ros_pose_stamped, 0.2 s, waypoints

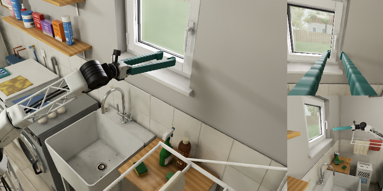R 870 -220 730, 98 -10 -16, -10 -99 0, 60. Camera -10 -897 1300, 59 55 -59, 68 -73 0
pose: {position: {x: 0.8700, y: -0.2201, z: 0.7300}, orientation: {x: 0.759, y: -0.040, z: 0.649, w: 0.032}}
gripper: {position: 0.0600}

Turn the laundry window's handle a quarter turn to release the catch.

pose: {position: {x: 0.9024, y: -0.2199, z: 0.7571}, orientation: {x: 0.739, y: -0.030, z: 0.672, w: 0.030}}
